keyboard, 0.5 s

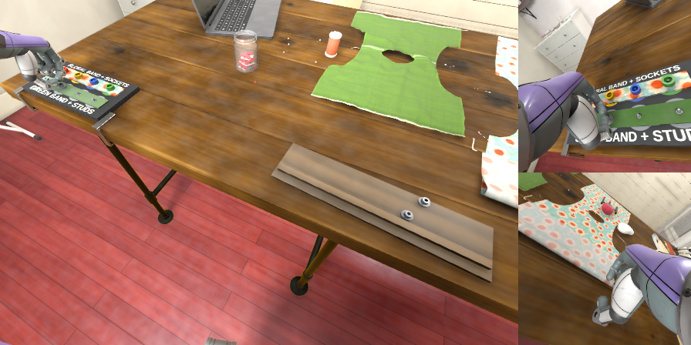R 576 275 1, 1 100 0, 54 0 84, 19, tips 17 23 106, 17 71 108, 6 43 74, -10 40 66. L -463 330 482, 0 100 4, -4 4 -100, 0, tips 17 -37 107, 19 -53 108, 7 -43 74, -10 -40 66. Base. Head 11 55. Camera 355, 0 82 57, 100 0 0

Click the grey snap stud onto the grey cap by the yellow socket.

R> x1 L> f5 thumb 0 -3 0 index 0 2 -1 middle 0 0 -1
